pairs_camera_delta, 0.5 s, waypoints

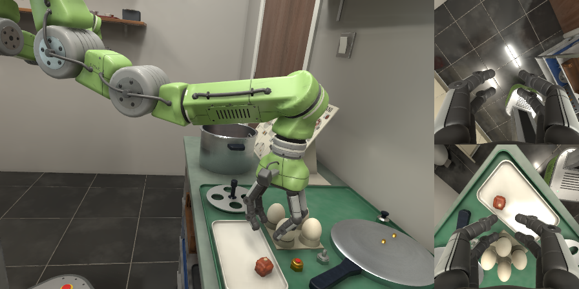R 106 159 561, -15 95 27, -81 -27 52, 29, tips 18 -22 147, 18 23 147, -18 22 146, -18 -23 147. L -536 -292 1322, -2 86 50, 91 23 -36, 40, tips 18 28 147, 18 -28 146, -18 -28 146, -18 28 146. Base. Camera 409, 10 -94 -33

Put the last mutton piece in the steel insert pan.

R: position x=+3 y=+23 z=-25 rotation rx=-1.6 ry=+13.2 rz=+4.4 grip=-1 thumb thumb_x=+0 thumb_y=+0 thumb_z=+0 index index_x=+0 index_y=+0 index_z=+0 middle middle_x=+0 middle_y=-1 middle_z=+0 ring ring_x=+0 ring_y=+0 ring_z=+0 | L: position x=+0 y=+0 z=+0 rotation rx=+0.0 ry=+0.0 rz=+0.1 grip=+1 thumb thumb_x=+0 thumb_y=+0 thumb_z=+0 index index_x=+0 index_y=+0 index_z=+0 middle middle_x=+0 middle_y=+0 middle_z=+0 ring ring_x=+0 ring_y=+0 ring_z=+0 | base forward=+0 left=+0 turn_left=+0.0
